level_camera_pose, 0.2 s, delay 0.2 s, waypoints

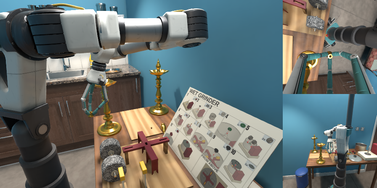R -251 315 636, -29 95 -10, -96 -29 3, 14, tips 0 -13 198, 12 7 199, -12 7 199. Base. Camera 509, -2 35 94, 100 5 0
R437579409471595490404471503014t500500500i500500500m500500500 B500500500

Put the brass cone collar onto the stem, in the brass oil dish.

R437550410468594489405468503001t500511496i481491492m518491492
